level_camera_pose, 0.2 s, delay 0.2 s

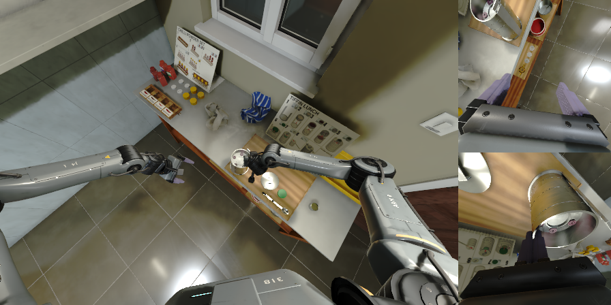R 119 794 289, 0 88 47, -100 1 -2, 5. L -212 725 196, 39 91 10, -45 28 -85, 94. Base. Camera 953, 0 93 38, 100 0 0
R530698322500588547400501498005 L447681299539591510455528415094 B500500500

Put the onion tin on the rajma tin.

R530699322499588547400500498053
